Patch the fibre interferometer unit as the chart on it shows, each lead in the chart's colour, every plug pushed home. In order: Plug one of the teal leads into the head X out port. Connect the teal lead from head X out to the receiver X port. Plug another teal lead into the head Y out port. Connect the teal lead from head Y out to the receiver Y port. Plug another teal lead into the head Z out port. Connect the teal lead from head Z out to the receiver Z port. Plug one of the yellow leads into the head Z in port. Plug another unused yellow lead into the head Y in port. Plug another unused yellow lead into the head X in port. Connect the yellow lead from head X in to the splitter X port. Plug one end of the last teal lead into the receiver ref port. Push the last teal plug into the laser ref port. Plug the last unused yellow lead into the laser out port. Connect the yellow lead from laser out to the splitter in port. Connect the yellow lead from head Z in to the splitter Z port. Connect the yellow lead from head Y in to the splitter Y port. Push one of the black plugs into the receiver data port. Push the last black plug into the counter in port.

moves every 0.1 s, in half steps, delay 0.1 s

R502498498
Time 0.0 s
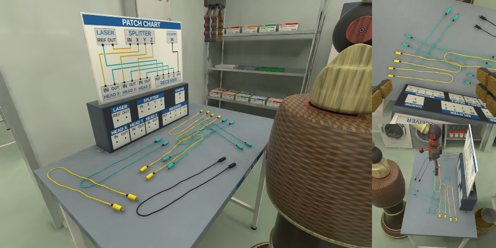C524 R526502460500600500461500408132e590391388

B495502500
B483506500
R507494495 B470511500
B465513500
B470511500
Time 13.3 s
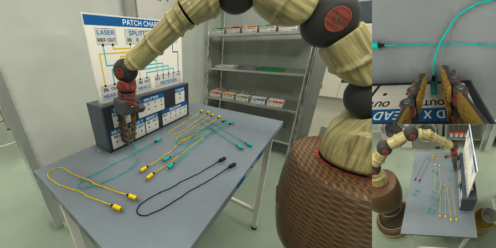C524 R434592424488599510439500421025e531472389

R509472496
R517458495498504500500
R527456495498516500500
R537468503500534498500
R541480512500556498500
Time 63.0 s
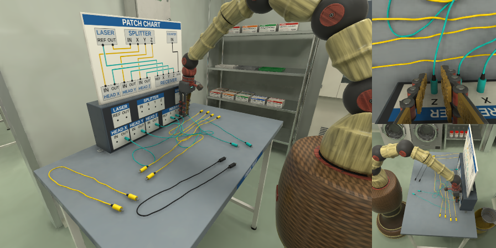C524 R492591499488599510439500421025e561467424

R546462497500528498500
R561474508498552498500
R570482523498574498500
R576492532498586498500
R577496538498590498500
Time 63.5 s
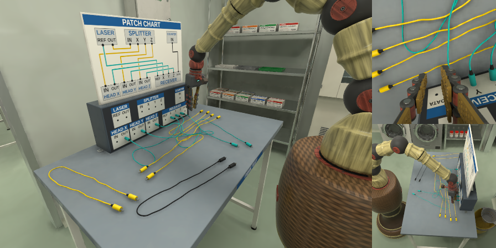C524 R507583501493599513411500454025e569460422

R577500540498590498500
R576502544498590498500
R574506542498586498500
R573508539498580500500
R564510532500560500500
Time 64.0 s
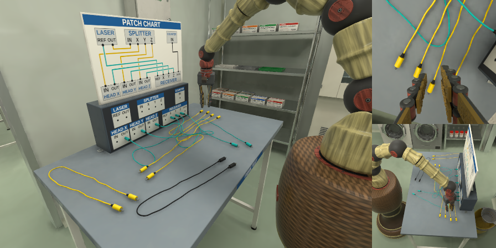C524 R525584512503599512403499526025e573462428

R552514524500536500500
R531510512500516498500
hold
hold
hold
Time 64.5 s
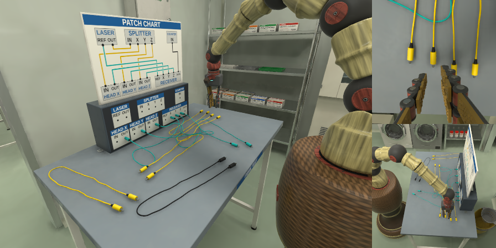C524 R536587518506599509416500554025e576464432

hold
hold
R489520478502504500500
R477542458504508499500
R475550456502508500500
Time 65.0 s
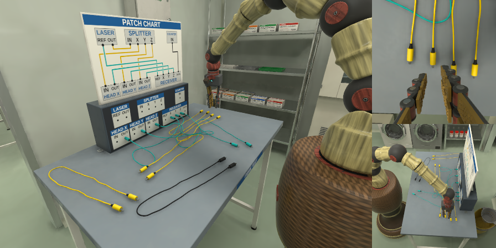C524 R535589516506599510417500555025e575464432

R482542471502506500500
R495532485
R501522494
R502508498
hold
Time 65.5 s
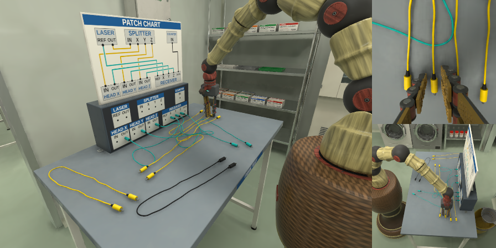C524 R531600510507599511419499559025e571468432

hold
R501502496500500500475
hold
hold
hold
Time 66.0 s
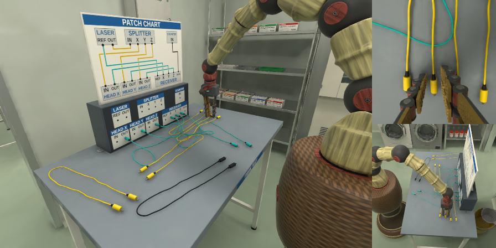C524 R531600510507599511419499559025e571468432

hold
hold
hold
hold
R501486494
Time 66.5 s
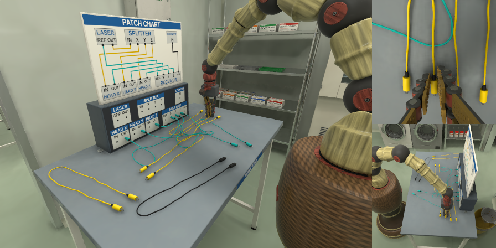C524 R531600510507599511419499559012e571468432

R495464487
R482438473500488500500
R468426451500472500500
R454426432502458500500
R442432416500450498500
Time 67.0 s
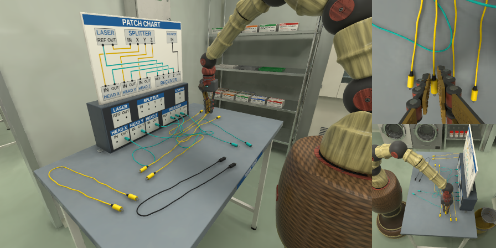C524 R527590505506599512414499551012e572461425

R435444407500444498500
R429456402500442500500
R425470399500440500500
R423478399498440500500
R419490400498438500500
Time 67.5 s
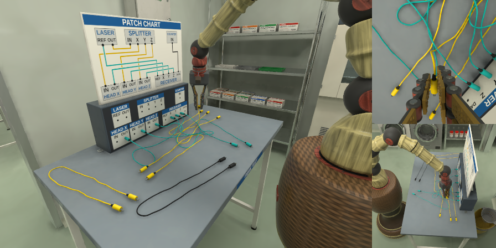C524 R509577481500599516400500503012e570450408

R417502402498438500500
R414514407500440500500
R409522414500440502500
R405534423498442502500
R404542436498444502500
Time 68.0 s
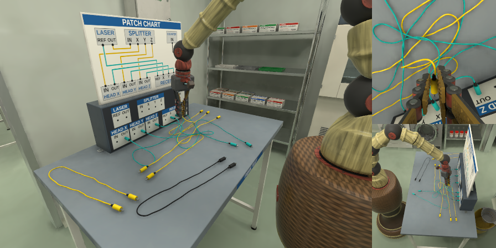C524 R486579456493599514414501450012e562450398

R406546456498452502500
R413544481498466502500
R429534502499480504500
R450522516501490504500
R471508516
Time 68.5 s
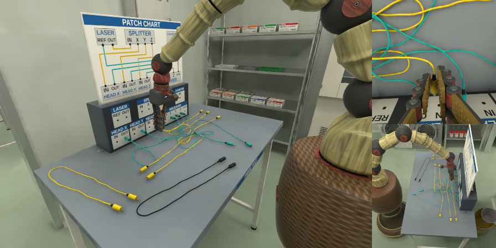C524 R461591447488599510438500421012e545463400

R489500508
R500498502
hold
hold
hold
